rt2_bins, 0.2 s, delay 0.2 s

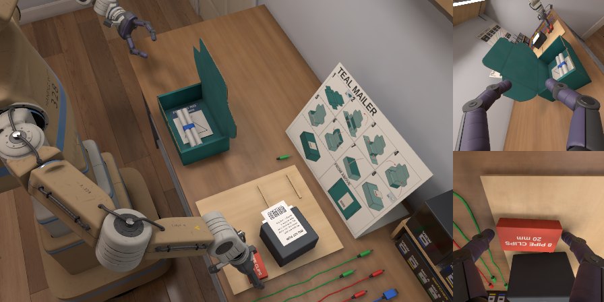R 431 -578 765, 31 -2 -95, 6 100 0, 102, tips 0 -60 146, 0 58 147. L 406 165 941, 32 -94 -14, -59 -8 -80, 51, tips 0 34 146, 0 -33 147. Base. Camera 224 -897 1910, 21 50 -84, 91 -40 -1

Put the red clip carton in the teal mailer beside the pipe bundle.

0 128 128 128 128 128 128 119 128 133 128 128 122 128 128 128 128 128 128 128 153 128 128 128 128 128 128 128 128 128
